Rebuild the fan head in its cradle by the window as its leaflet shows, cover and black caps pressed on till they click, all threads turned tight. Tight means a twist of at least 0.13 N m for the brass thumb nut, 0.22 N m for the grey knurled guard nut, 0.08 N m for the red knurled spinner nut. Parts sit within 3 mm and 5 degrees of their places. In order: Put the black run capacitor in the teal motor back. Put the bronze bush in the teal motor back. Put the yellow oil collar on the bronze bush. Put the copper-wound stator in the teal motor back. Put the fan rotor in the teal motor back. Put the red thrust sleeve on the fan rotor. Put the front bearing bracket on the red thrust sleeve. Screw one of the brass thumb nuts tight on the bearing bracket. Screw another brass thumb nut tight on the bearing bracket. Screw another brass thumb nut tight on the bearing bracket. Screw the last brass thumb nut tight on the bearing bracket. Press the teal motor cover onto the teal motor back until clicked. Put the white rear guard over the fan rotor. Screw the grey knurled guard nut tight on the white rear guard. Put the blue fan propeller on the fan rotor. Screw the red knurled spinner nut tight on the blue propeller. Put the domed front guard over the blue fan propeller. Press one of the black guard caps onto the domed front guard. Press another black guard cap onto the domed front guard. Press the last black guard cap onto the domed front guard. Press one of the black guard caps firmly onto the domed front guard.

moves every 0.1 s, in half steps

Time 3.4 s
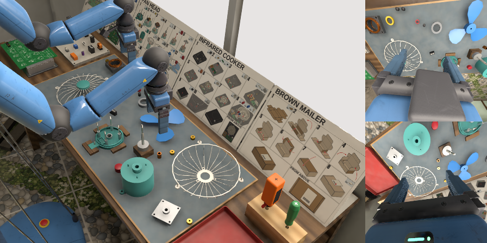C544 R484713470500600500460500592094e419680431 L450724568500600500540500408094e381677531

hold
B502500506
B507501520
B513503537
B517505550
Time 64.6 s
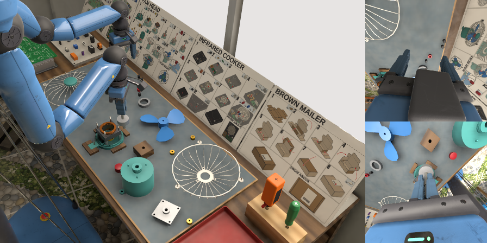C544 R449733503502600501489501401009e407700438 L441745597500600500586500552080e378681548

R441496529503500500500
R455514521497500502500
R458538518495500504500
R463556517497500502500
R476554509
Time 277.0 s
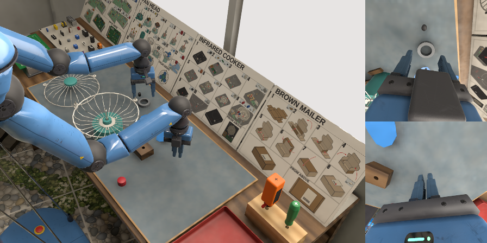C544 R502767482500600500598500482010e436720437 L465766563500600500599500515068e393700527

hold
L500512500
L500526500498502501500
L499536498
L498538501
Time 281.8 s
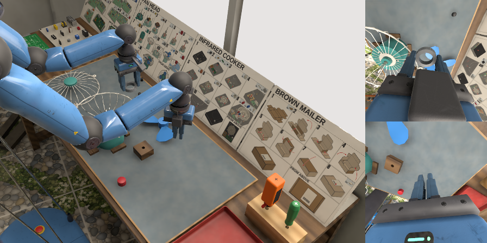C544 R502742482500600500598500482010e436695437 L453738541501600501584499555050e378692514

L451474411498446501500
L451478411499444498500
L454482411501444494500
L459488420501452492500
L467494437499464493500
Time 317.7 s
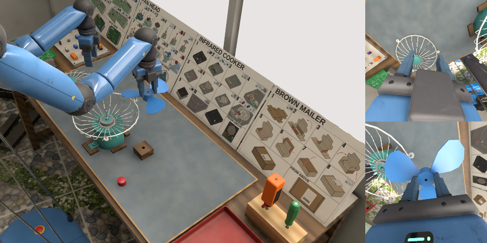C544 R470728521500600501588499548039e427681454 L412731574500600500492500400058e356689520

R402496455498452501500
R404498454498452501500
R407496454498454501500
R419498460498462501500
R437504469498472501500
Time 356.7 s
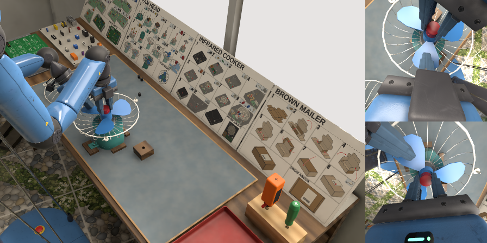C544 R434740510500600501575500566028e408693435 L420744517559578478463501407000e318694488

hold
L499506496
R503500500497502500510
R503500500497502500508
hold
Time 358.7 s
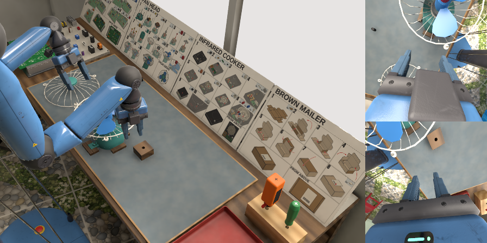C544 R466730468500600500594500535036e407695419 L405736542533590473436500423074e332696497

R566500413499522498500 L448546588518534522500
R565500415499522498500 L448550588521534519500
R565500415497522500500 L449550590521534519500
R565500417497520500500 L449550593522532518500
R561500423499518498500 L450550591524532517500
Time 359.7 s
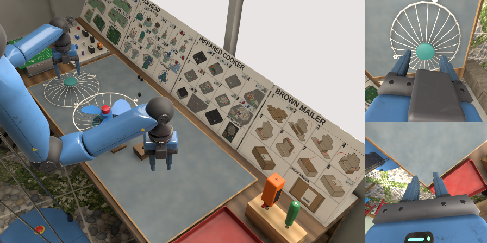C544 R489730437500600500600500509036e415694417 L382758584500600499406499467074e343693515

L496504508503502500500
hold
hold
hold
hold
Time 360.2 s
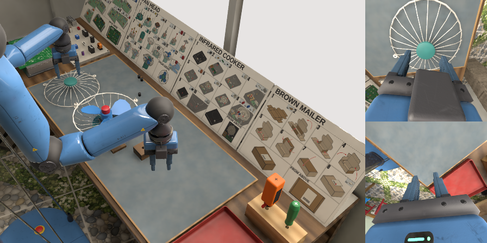C544 R489730437500600500600500509036e415694417 L382759585500600499405500467074e343693516

L501520502
L501538502503498500500
L501542502
L500536500
L500520500
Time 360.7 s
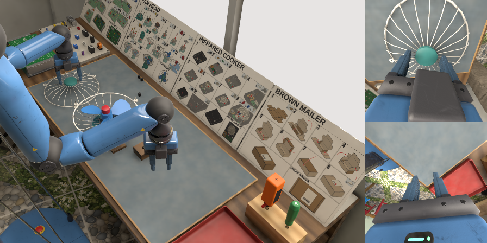C544 R489730437500600500600500509036e415694417 L382768585500600500406500467074e344693517

L499506498
hold
L499500498500500500460
L500500500500500500460
L500500500500500500460
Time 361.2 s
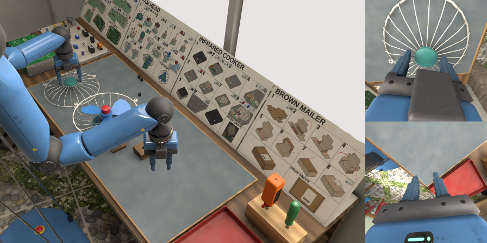C544 R489730437500600500600500509036e415694417 L382768585500600500406500467070e344693517

hold
L500498500500500500460
L500498500500500500490
L500498500500500500490
L500498500500500500490
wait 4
L500482500
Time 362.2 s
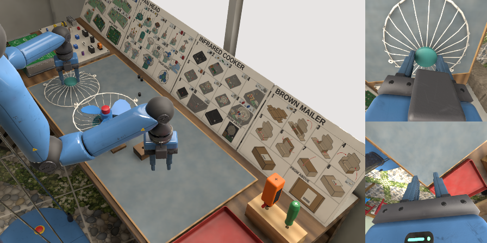C544 R489730437500600500600500509036e415694417 L382768585499600500406500467055e344693517

L500470500
L499476498
L499488498
hold
hold
hold
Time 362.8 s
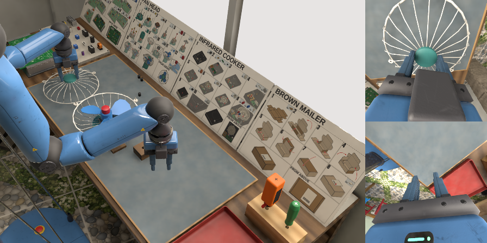C544 R489730437500600500600500509036e415694417 L382763585499600500406500467055e343693516

B502504500
B507515500
B514528501
B519539501
B521544501
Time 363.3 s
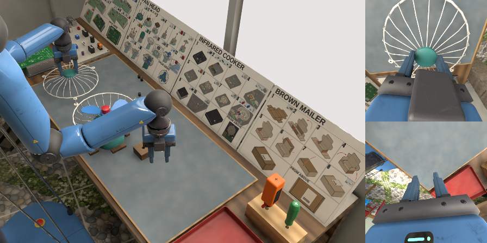C544 R486730448500600500600500509036e412694429 L380763595499600501406500466055e340693528

B520542501
B516532501
B509517500
hold
L497490490505502503500
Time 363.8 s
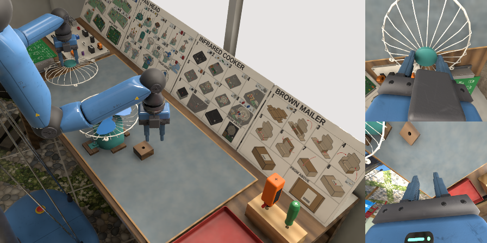C544 R483730466500600499600500509036e409694444 L376764613501600499406500466055e337693543

hold
hold
L497504510
hold
hold
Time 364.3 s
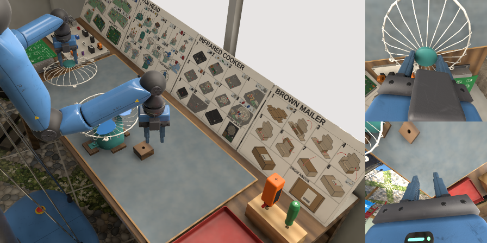C544 R482730465500600499600500509036e409694444 L376764612500600500406500467055e337693543

hold
hold
hold
R512500486500506500500 L511484481
R526502469500510500500 L524468460499502498500
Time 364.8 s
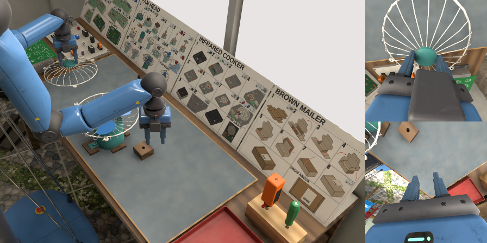C544 R484730463500600500600500507036e410694444 L377762610500600501406500467055e336693542

R541504452500516500500 L535454441500504500500
R551508439500520500500 L541446429498506501500
R551506436500518500500 L543442422498506501500
R545506441502516499500 L544442424500504500500
R532504459502512499500 L543444425499504498500
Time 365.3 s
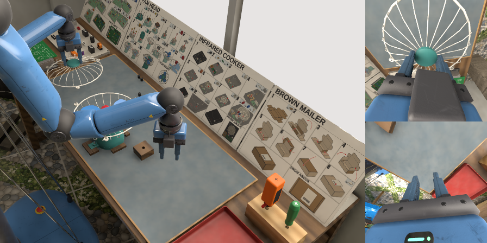C544 R496732448500600501600500491036e419692442 L388747591500600501404500471055e334695532

R518500478499508498500 L541446426497504500500
R508498491 L541444429497504500500
L542444428499506498500
R500500500500500500500 L544446427500506497500
R499500498 L544450429502504496500
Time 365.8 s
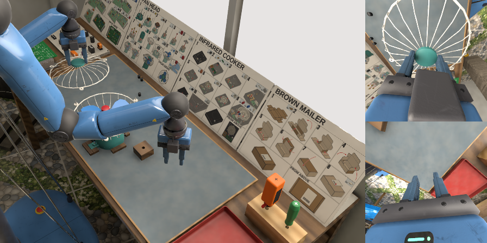C544 R499732445500600500599500488036e421692441 L399732571501600501403501475055e334695529

L536460443501502494500
L529472454502502493500
L535478444501504492500
L544478429501504492500
L550478419499504493500
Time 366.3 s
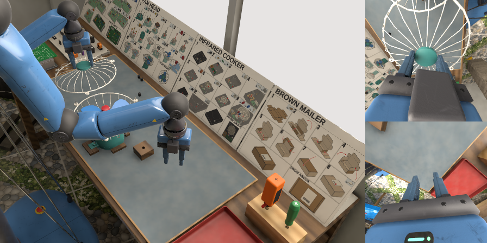C544 R499732445500600500599500488036e421692441 L409724554508600503403508478055e335695527

L552482415498506494500
L554488411498506497500
L553494409497506500500
L551498410497506502500
L551498413497506502500
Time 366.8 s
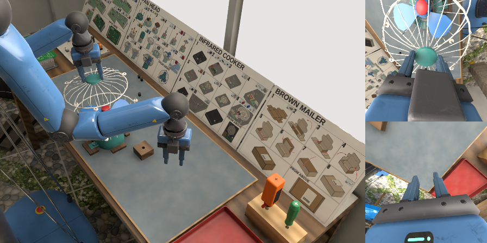C544 R499732445500600500599500488036e421692441 L424722530509600501402509483055e344694524

L549498414498506504500
L548500419498506507500
L537506434498504507500
L523514456499502508500
L513522477499502508500
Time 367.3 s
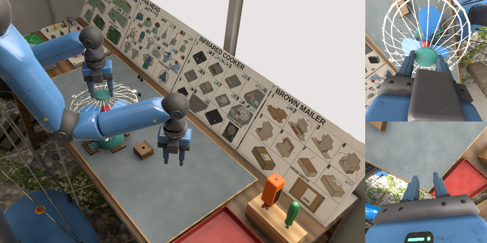C544 R499732444500600500599500488036e421692441 L434724510503600500401503487055e357690520

L504524492499500506500
L499516498
hold
hold
hold
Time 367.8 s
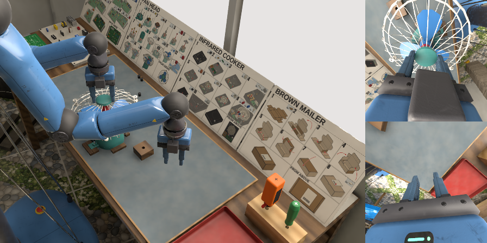C544 R499732445500600500599500488036e421692441 L435727509500600500401500487055e358690519

hold
L501500502507500502500
L502502503511500504500
L501504502508498501500
L500506500506498501500
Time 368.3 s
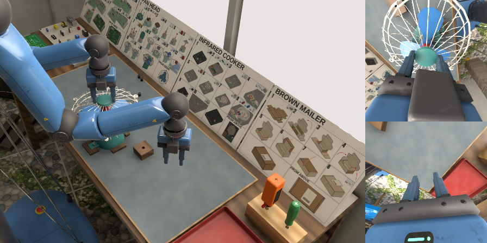C544 R499732445500600500599500488036e421692441 L435728509499600506401500487055e359689518

L498508501
L500508500
L498510501
L500510500
L500508500
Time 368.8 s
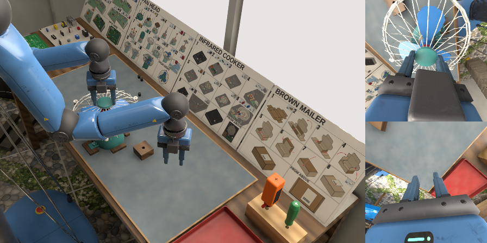C544 R499732445500600500599500488036e421692441 L435731510498600507401499487055e359689518

L499508498
L499508498
L500504500
L500500500
hold
hold
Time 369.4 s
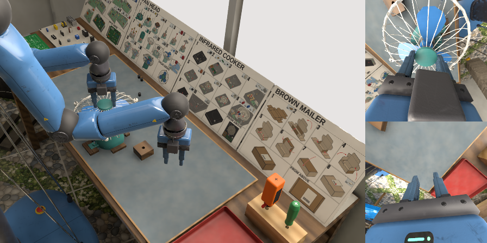C544 R499732445500600500599500488036e421692441 L435733510498600507401499486055e358689518

hold
hold
L498500501
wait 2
L498498501498500501500
hold
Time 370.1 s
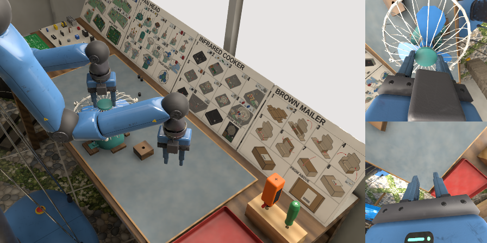C544 R499732445500600500599500488036e421692441 L435733510499600506401500487055e358690518

L500500500500500500510
L500500500500500500509
hold
hold
hold
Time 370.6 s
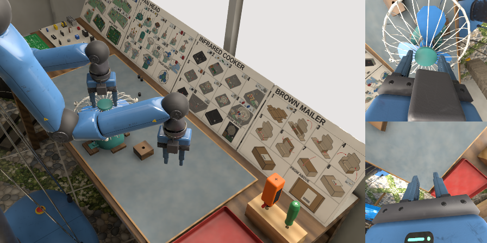C544 R499732445500600500599500488036e421692441 L435733510499600506401500486064e358690518

hold
R500496500 L500496500
R501478502501500494500 L498480501
R504458502500500490500 L501462504
R504444502500500487500 L505460519
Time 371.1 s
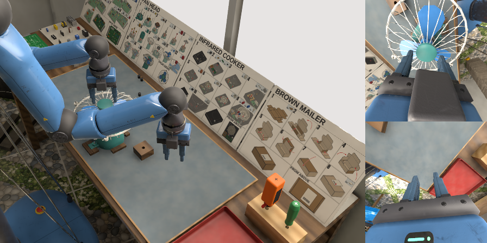C544 R499726445505600500599495488036e420692441 L435727511499600506401500487064e359689518

R504436502500500484500 L509470537500498497463
R504450502500500487500 L515482560499496498500
R501470502501500492500 L521488581497494500500
R501486502 L524490594498492501500
L523490597500492503500
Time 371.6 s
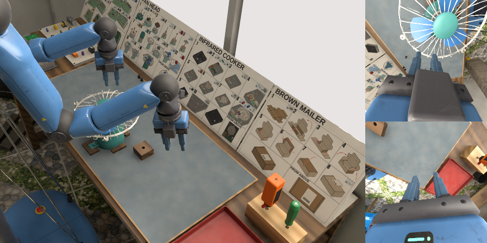C544 R500716445514599501598486488036e419692441 L440723531499600505402500481027e364687524

L523492597498492501500
L525490595499490498500
L524490594499490498500
L522490595500492500500
L522490595500492500500
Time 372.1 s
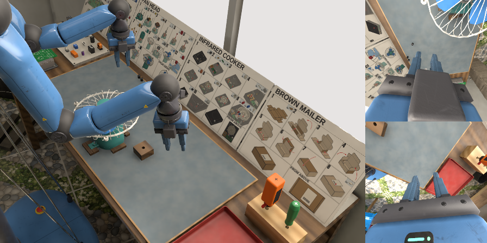C544 R500716445514599501598486488036e419692441 L447721557498600503404499473027e373682535

L525490595499492498500
L525490595499492498500
L525490595499492498500
L523488597499492498500
L522488595500490497500
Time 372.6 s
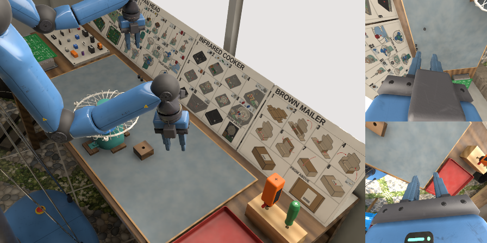C544 R500716445514599501598486488036e419692441 L455718584499600500406499466027e383671549

L522490592500490497500
L523490587499492498500
L518492565
L511494540502498499500
L504496517502498499500
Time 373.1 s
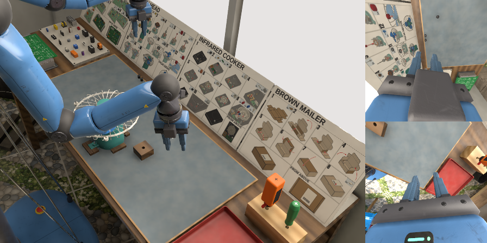C544 R500716445514599501598486488036e419692441 L459716602499600500408499461027e390656561

hold
hold
hold
hold
hold
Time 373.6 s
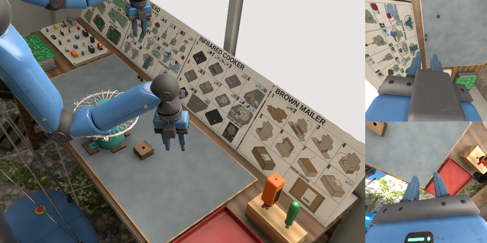C544 R500716445514599501598486488036e419692441 L459716602500600500408500460027e390656562

hold
R500500503
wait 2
L500500500
hold
R500502500 L500502500
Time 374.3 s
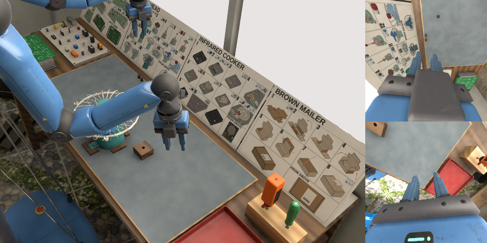C544 R500716446514599501598486488036e419692441 L459716602500600500408500460027e391656562

R500508500e500510500 L500508500e501508502
R499520498e500522500 L500520500e501520502
R499530498e500534500 L500530500e500532500
R500540500e500538500 L500538500e500538500
R500548500e497540500 L500548500e500538500
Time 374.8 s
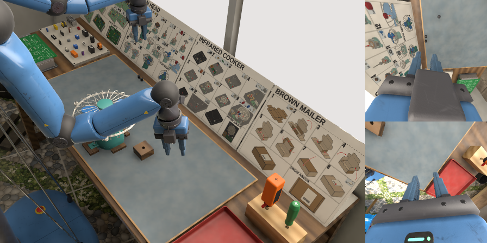C544 R500723445514599501598486487036e419698441 L459723602500600500408500460027e391662562

R500546500e497540500 L500548500e500538500
R500540500e500540500 L500540500e500538500
R500536500e500540500 L499536498e500540500
R500538500e500540500 L499538498e500540500
R500540500e500540500 L500542500e500538500
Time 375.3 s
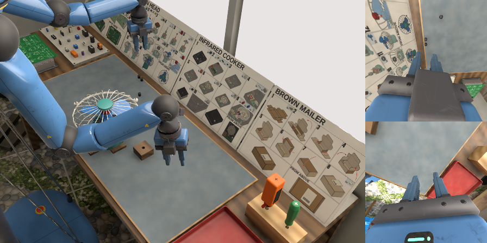C544 R500736446514599501598486488036e419710441 L459735602500600500408500460027e391673562

R500538500e500540500 L500538500e500538500
R500538500e500540500 L500538500e500540500
R500536500e500540500 L500538500e500540500
R499538498e500540500 L499538498e500540500
R499536498e500540500 L500536500e500540500
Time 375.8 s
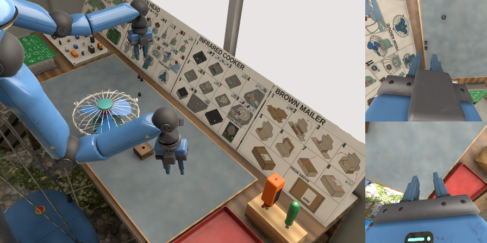C544 R500746445514599501598486488036e419721441 L460746602500600500408500460027e391684562

R500540500e500540500 L498540501e500540500
R500542500e500540500 L498540501e500540500
R498540501e500540500 L499538498e500540500
R498538501e500540500 L500538500e500540500
R500538500e500540500 L500540500e500540500
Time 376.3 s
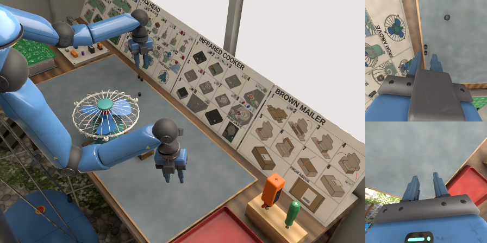C544 R500758446514599501598486488036e419732441 L459758602500600500408500460027e391695562

R500536500e502540499 L500538500e500540500
R500536500e503540500 L500536500e500540500
R499532498e503540500 L500530500e500540500
R499522498e504532499 L499520498e500534500
R500510500e503516500 L499510498e500518500
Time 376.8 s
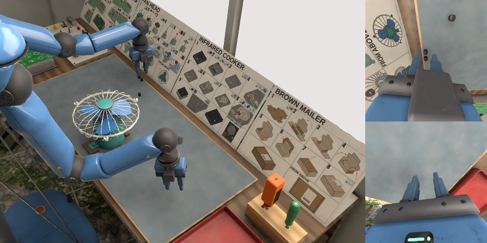C544 R500767445514599501598486488036e419742441 L459767602500600500408500460027e391706562

hold
hold
hold
hold
L500514500
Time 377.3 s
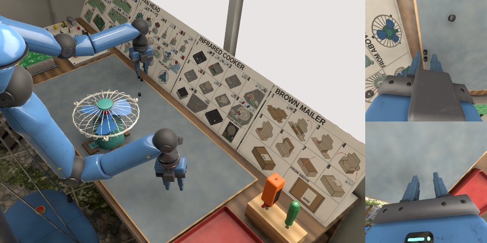C544 R500767446514599501598486488036e420743441 L459767602500600500408500460027e391707562

L501528502
L498536501
L498538501
L500534500
L500522500
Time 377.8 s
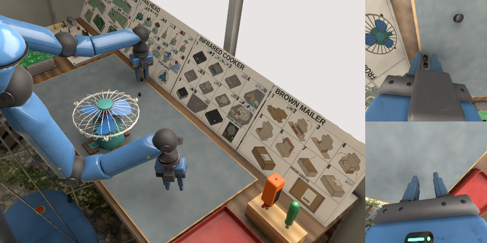C544 R500767446514599501598486488036e419743441 L459776602500600500408499460027e392705562

L500510500
hold
L500500500
L500500500500498500473
hold
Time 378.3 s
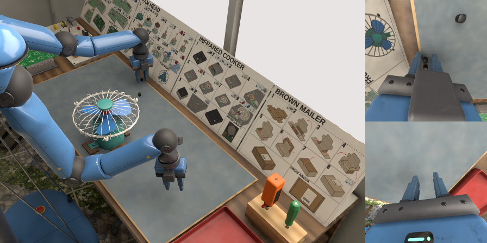C544 R500767446514599501598486488036e419743441 L459778602500600500408499460027e392704563

hold
hold
hold
hold
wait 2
R500496500 L499496498
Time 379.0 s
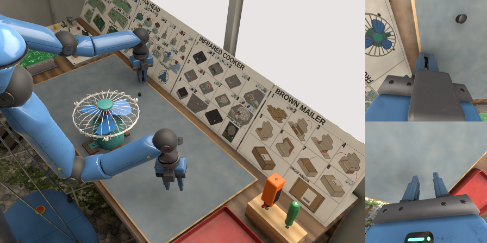C544 R500767446514599501598486488036e419743441 L459778602500600500409500460012e392704563

R500486500e500488500 L499486498e498492497
R499474498e500472500 L500474500e499474498
R499462498e500462500 L500460500e500464500
R499452498e503460500 L499452498e497466500
R500450500e504460502 L499452498e496466498
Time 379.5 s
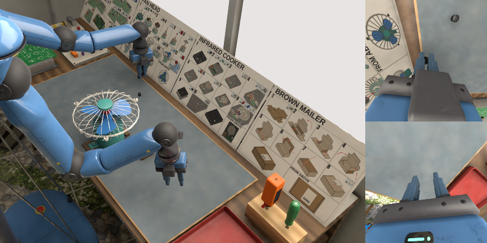C544 R500759445514599501598486488036e420735441 L459769602500600500409500460012e391698562

R500458500e501460502 L500458500e499464498
R500462500e500462500 L500462500e500462500
R500464500e500462500 L500464500e500462500
R500462500e500462500 L500462500e500464500
R498464501e498462501 L500464500e500464500
